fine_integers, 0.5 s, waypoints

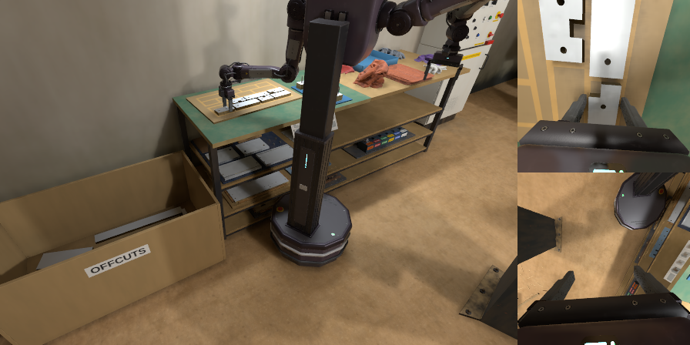R 301 -413 1137, 0 0 -100, 0 100 0, 110. L -66 591 876, 0 0 -100, -37 -93 0, 63. Base. Camera -1300 -498 1635, 65 46 -61, 57 -82 0
30111,-41256,113744,-5,-31386,-24,11000,-6551,59097,87583,-30838,5992,-10,6299,0,0,0

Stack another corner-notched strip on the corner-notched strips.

30116,-41299,113729,-6,-31384,-40,11000,-6585,59052,86957,-30883,5919,-56,4420,-19,0,0
